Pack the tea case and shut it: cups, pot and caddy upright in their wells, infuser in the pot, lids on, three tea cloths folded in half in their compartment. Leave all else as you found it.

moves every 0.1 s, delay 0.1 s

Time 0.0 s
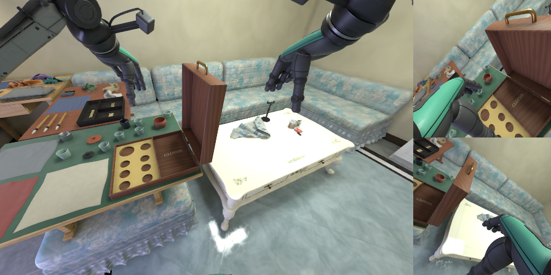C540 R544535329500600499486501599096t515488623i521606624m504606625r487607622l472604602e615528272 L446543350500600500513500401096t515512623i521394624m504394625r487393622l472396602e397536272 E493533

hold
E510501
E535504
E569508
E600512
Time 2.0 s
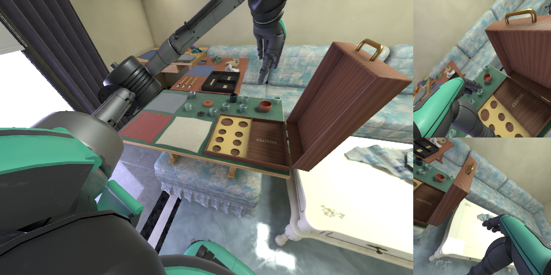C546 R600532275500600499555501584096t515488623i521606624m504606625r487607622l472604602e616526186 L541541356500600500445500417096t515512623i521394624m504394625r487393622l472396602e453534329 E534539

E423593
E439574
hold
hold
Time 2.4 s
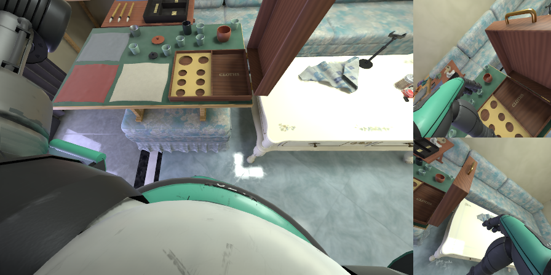C569 R580525311500600499525501597096t515488623i521606624m504606625r487607622l472604602e624518231 L497533368500600500474500403096t515512623i521394624m504394625r487393622l472396602e423526315 E515562

hold
hold
hold
hold
hold
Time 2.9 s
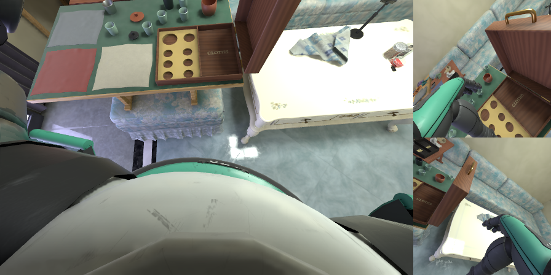C573 R575523317500600499520501598096t515488623i521606624m504606625r487607622l472604602e624517240 L490532369500600500480500402096t515512623i521394624m504394625r487393622l472396602e418525312 E512566

L494502502500501500500
L487505505500503500500
L479509509500504500500
L473511512500506500500
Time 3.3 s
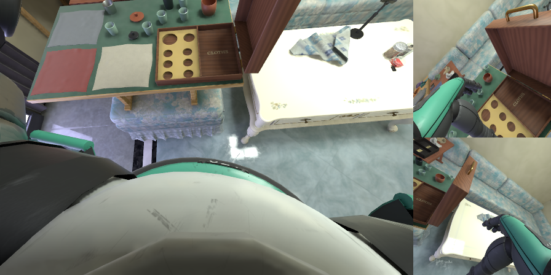C573 R575524317500600499520501598096t515488623i521606624m504606625r487607622l472604602e623517240 L486533371500600500477500403096t515512623i521394624m504394625r487393622l472396602e416526311 E512566

L467514515500507500500
L464515516500508500500
L462517517500508500500
L461517517500508500500
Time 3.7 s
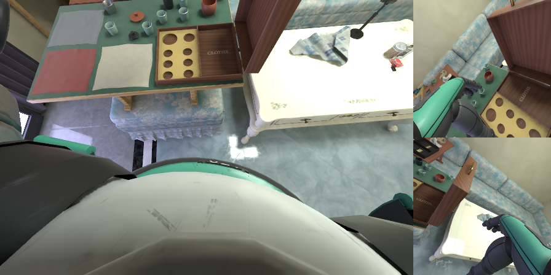C573 R575524317500600499520501598096t515488623i521606624m504606625r487607622l472604602e624517240 L472540377500600500467500406096t515512623i521394624m504394625r487393622l472396602e407530307 E512566

L461517517500509500500
L461516517500509500500
L461517518500508500500e487503489
L461517518500508500500e490501492
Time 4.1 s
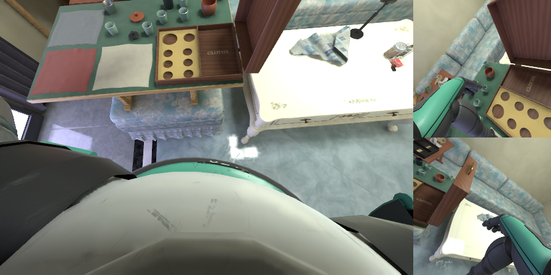C573 R575524317500600499520501598096t515488623i521606624m504606625r487607622l472604602e624517240 L455547384500600500455500411096t515512623i521394624m504394625r487393622l472396602e400533301 E512566

L461517517500508500500
L461517517500509500500
L462516517500509500500
L464516516500508500500
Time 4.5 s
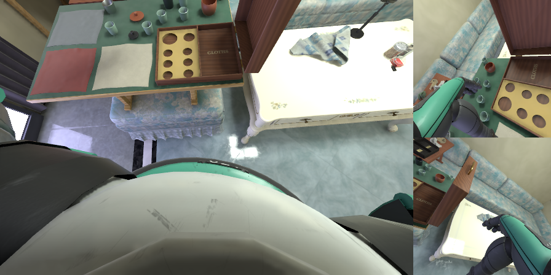C573 R575523317500600499520501598096t515488623i521606624m504606625r487607622l472604602e624517240 L438554392500600499444500417096t515512623i521394624m504394625r487393622l472396602e397534299 E512566

L470514514501506500500
L475511511501505500500
L481507508500504501500
L488505505500503501500
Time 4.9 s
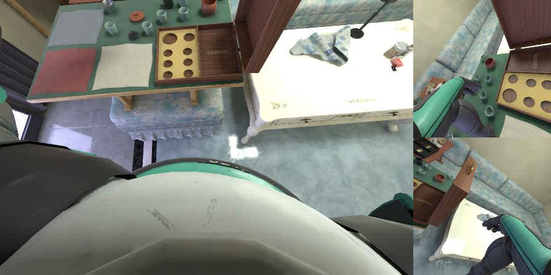C573 R575523317500600499520501598096t515488623i521606624m504606625r487607622l472604602e624517240 L426560397501600500436500423096t515512623i521394624m504394625r487393622l472396602e399535300 E512566

L494502502
hold
hold
hold
hold
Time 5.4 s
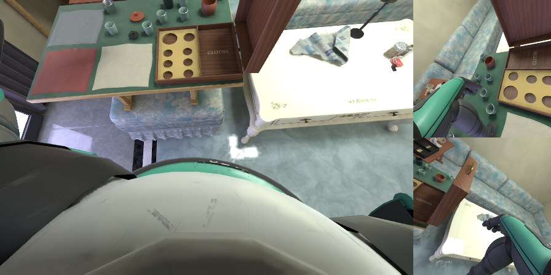C573 R575523317500600499520501598096t515488623i521606624m504606625r487607622l472604602e624517240 L423561398500600500435500424096t515512623i521394624m504394625r487393622l472396602e401534302 E512566

L498500499 B501500499
L496500497 B502500497
L493500494500499500500 B503500495
L491499492 B505500494
L488499489500498500500 B507500492
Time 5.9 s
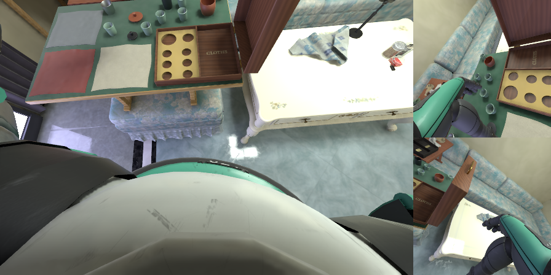C573 R575523317500600499520501598096t515488623i521606624m504606625r487607622l472604602e624517240 L422561397500600500435500424096t515512623i521394624m504394625r487393622l472396602e399535300 E512566

L485500487 B508499490
L483501486500498500500 B509499488
L482500483500497500500 B510500486
L480499480500497500500 B511500485
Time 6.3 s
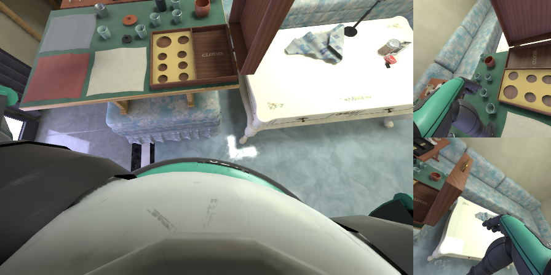C573 R575523317500600499520501598096t515488623i521606624m504606625r487607622l472604602e624517240 L416561391500600500437500422096t515512623i521394624m504394625r487393622l472396602e393535294 E512566

L478500478499497499500 B512499484
L476500477499496499500 B513499483
L476499475500496500500 B514500481
L475499473500496500500 B515500480
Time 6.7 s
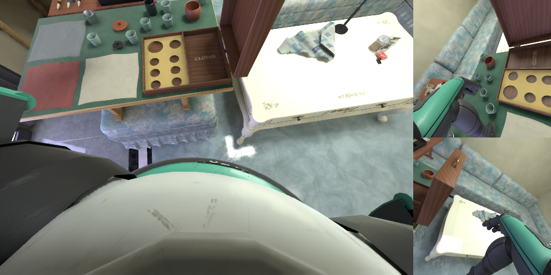C573 R575523317500600499520501598096t515488623i521606624m504606625r487607622l472604602e624517240 L407561382500600500442500419096t515512623i521394624m504394625r487393622l472396602e384534284 E512566

L474500472500496500500 B516499479
L474500470499496500500 B516499479
L474500469499496500500 B517499478
L474499468500496500500 B517499478
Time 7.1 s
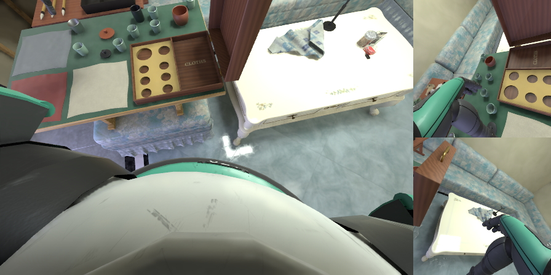C573 R575523317500600499520501598096t515488623i521606624m504606625r487607622l472604602e624517240 L396561370500600500447500415096t515512623i521394624m504394625r487393622l472396602e376527269 E512566

L474499467500496500500 B517499477
L475500467499496500500e496476464 B517499478
R500499499 L475500467499495500500e498482466 B517499478
L476499467500495499500e501481466 B516499478
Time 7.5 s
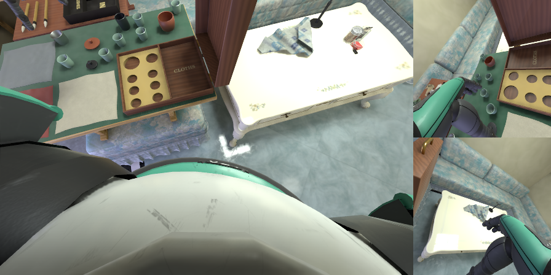C573 R575523317500600499520501598096t515488623i521606624m504606625r487607622l472604602e624517239 L386561358499600500452500413096t515512623i521394624m504394625r487393622l472396602e373515255 E512566

L477500467499496499500e503483468 B516499478
L479499468499496500500 B516499479
L480499469500496500500 B515499480
L481500470500497500500 B514500481
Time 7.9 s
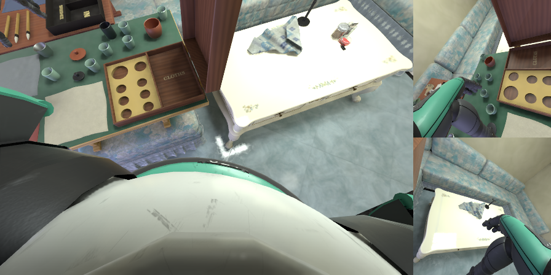C573 R575523317500600499520501598096t515488623i521606624m504606625r487607622l472604602e624517240 L376561344500600500458500409096t515512623i521394624m504394625r487393622l472396602e374508241 E512566

L482499471499497500500 B514500482
L484499473499497500500 B513500484
L486500476500497500500 B511499485
L488499478500497500500 B510499486
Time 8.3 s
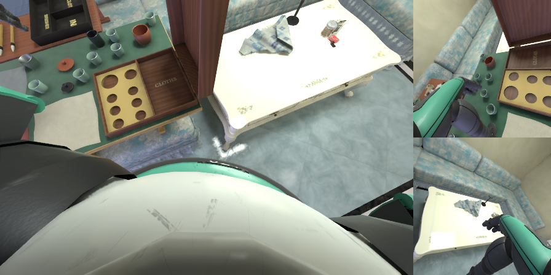C573 R575523317500600499520501598096t515488623i521606624m504606625r487607622l472604602e624517240 L367561330500600500463500407096t515512623i521394624m504394625r487393622l472396602e376505228 E512566

L489499480 B510499488
L491499483499498500500 B508500490
L492500486 B506500491
L494500488500499500500 B505500493
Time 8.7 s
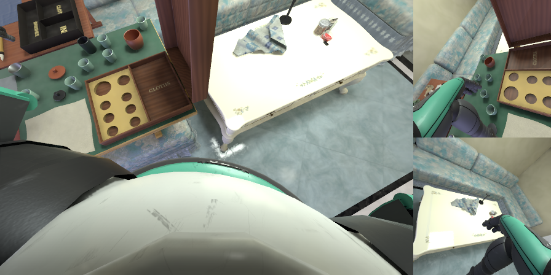C573 R575523317500600499520501598096t515488623i521606624m504606625r487607622l472604602e623517240 L363561321500600500467500406096t515512623i521394624m504394625r487393622l472396602e378505221 E512566

L495500491500499500500 B504500495
L497499495500499500500 B503500497
hold
hold
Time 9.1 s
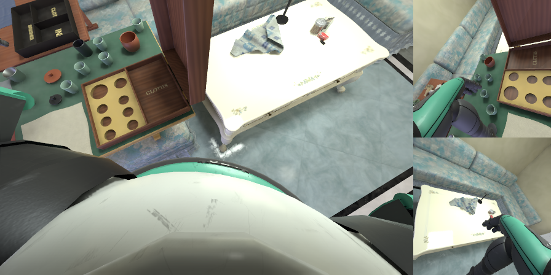C573 R575523317500600499520501598096t515488623i521606624m504606625r487607622l472604602e624517240 L361561317500600500468500405096t515512623i521394624m504394625r487393622l472396602e379504218 E512566

L500500499
L500500499
hold
hold
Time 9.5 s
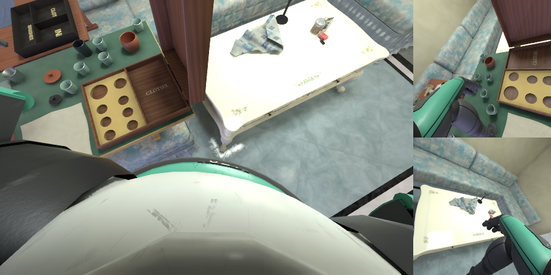C573 R575523317500600499520501598096t515488623i521606624m504606625r487607622l472604602e624517240 L361561317500600500468500405096t515512623i521394624m504394625r487393622l472396602e380504218 E512566

hold
R500501500 L500499500
R500503500e500506503 Le501502500
R500506500e500511505 Le502505500
R500509501e500514506 Le503507500
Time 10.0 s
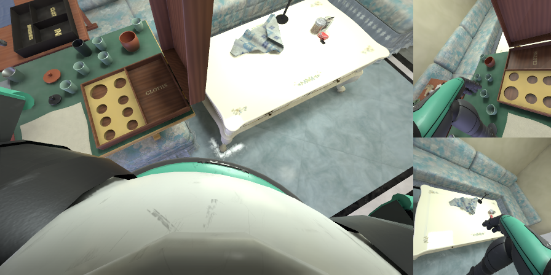C574 R575524316500600499520501598096t515488623i521606624m504606625r487607622l472604602e624517240 L361560317500600500468500405096t515512623i521394624m504394625r487393622l472396602e380504218 E512566

R501510501e501514505 L500498500e503508500
R501512500e501516505 Le503509500
R500514500e501518506 Le504511501
R500515500e501520507 Le505513502
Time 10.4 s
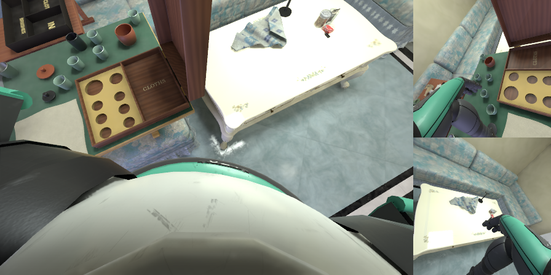C575 R575523315500600499520501598096t515488623i521606624m504606625r487607622l472604602e624518240 L360555315500600500468500405096t515512623i521394624m504394625r487393622l472396602e380502216 E512566

R500517500499500500500e501523508 Le505515502
R500518500e501524508 L500498501e505515502
R500520500e502524507 Le506515503
R500521500e502526507 Le507516504
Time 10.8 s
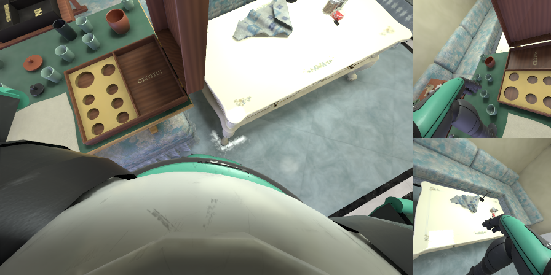C577 R574522312500600499519501598096t515488623i521606624m504606625r487607622l472604602e623520240 L359546311500600500468500405096t515512623i521394624m504394625r487393622l472396602e382500213 E512566

R500521500e502527508 Le507517504
R500522501e502527508 Le506517505
R500523500e502526508 Le506517505
R500522500e502526508 Le506517506
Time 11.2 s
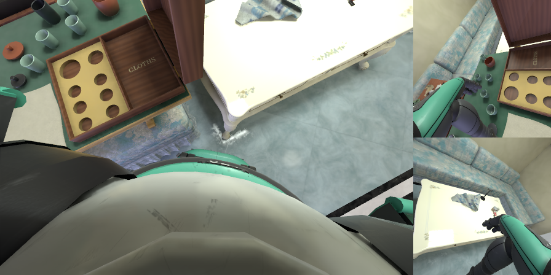C580 R573521307500600499519501598096t515488623i521606624m504606625r487607622l472604602e623519238 L358534306500600500468500405096t515512623i521394624m504394625r487393622l472396602e384494210 E512566

R500520500e502526509 Le506517507
R500521500e502526509 Le506517508
R500520500e502526510 L499500500e507517508
R500519500e501526511 Le507517509
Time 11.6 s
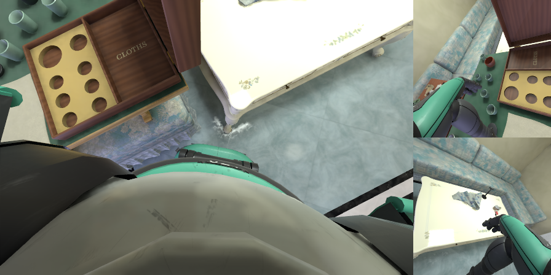C582 R572519302500600499519501598096t515488623i521606624m504606625r487607622l472604602e623518236 L357522300500600500469500405096t515512623i521394624m504394625r487393622l472396602e385490207 E512566

R499518499e501526512 Le507517510
R499517499e501526514 L500500500e507518510
R500516499e500525516 Le507518511
R500514500e500524516 Le507516512
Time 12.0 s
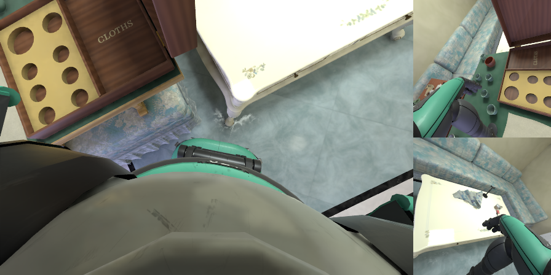C585 R570514297500600499519501598096t515488623i521606624m504606625r487607622l472604602e623517236 L356510294500600500469500405096t515512623i521394624m504394625r487393622l472396602e387485205 E512566

R500512500e500519512 L500500500e505513510
R500509499e500514508 Le504510508
R499507498e502510503
R500507499500500500500e501507501 L500502500
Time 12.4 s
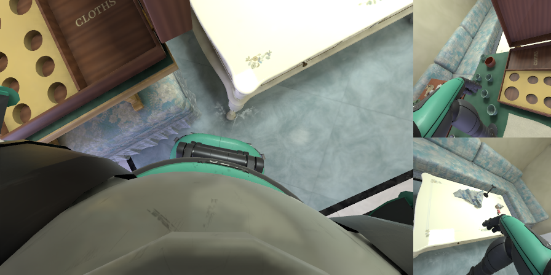C585 R569509292500600499518501598096t515488623i521606624m504606625r487607622l472604602e622515238 L355500289500600501469501405096t515512623i521394624m504394625r487393622l472396602e389481204 E512566

R500504500e501503500
R500502499e501501499
R500501499500500500500
hold
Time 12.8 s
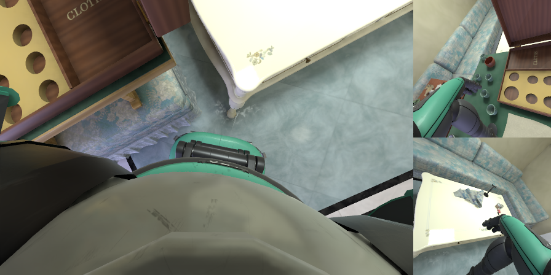C595 R569507291500600499518501598096t515488623i521606624m504606625r487607622l472604602e622515237 L354497288500600500469500405096t515512623i521394624m504394625r487393622l472396602e390480205 E512566

hold
L500501500
hold
E508488
R500500500 E527462
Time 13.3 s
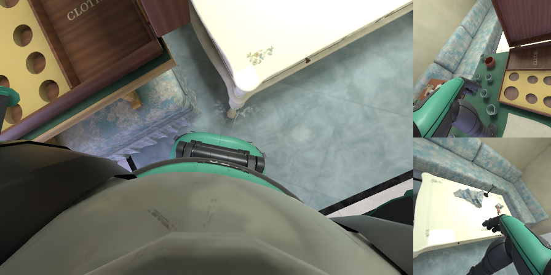C595 R569508291500600499518501598096t515488623i521606624m504606625r487607622l472604602e622515237 L355498288500600500469500405096t515512623i521394624m504394625r487393622l472396602e390480205 E512566

E552429
E574399
E586383
E585384
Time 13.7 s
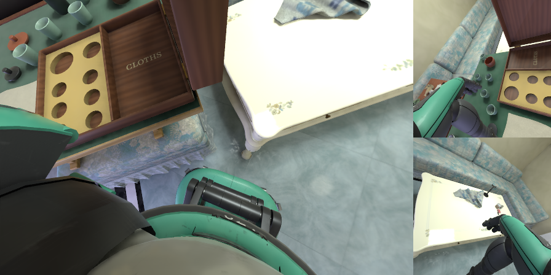C569 R579511269500600499538501593096t515488623i521606624m504606625r487607622l472604602e620519206 L368502309500600500451500413096t515512623i521394624m504394625r487393622l472396602e386484221 E525549

E570404
E545438
hold
hold
